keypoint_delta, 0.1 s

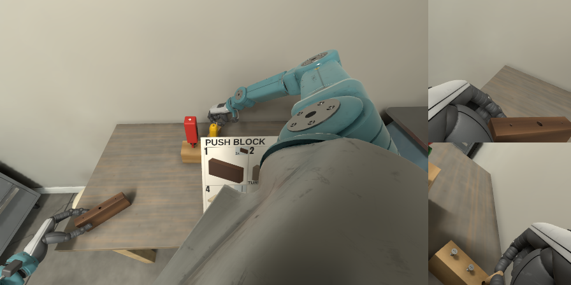R 11 574 611, -5 100 6, -87 -8 48, 0, tips 17 35 106, 19 53 109, 6 44 65. L -414 579 169, 70 49 51, 60 -2 -80, 35, tips 15 -22 124, 21 -72 126, 4 -72 125. Base. Head -55 49. Camera 630, 0 76 65, 100 0 0

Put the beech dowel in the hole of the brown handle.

R472473507508499491508501490t501506497i501495496m500500499 L500500500502500496497500504t500500500i499500500m500500500 B500500500
